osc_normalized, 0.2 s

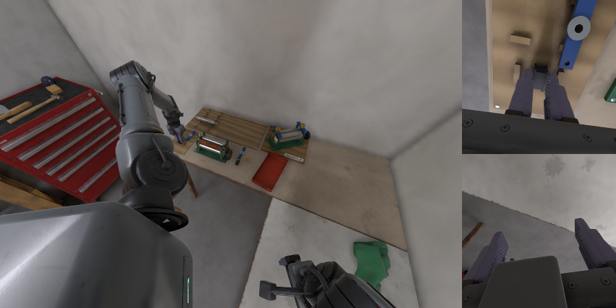R 319 24 243, 0 0 -100, 0 -100 0, 94. L -53 794 29, 0 0 -100, 84 -55 0, 20. Base. Head 82 52. Camera 171 74 754, 9 61 -79, 99 -14 0

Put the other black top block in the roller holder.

[0.000, 0.000, 0.000, 0.000, 0.000, 0.000, -1.00, 0.000, 0.000, 0.000, 0.000, 0.000, 0.000, 0.36, 0.000, 0.000, 0.000, 0.000, 0.000]
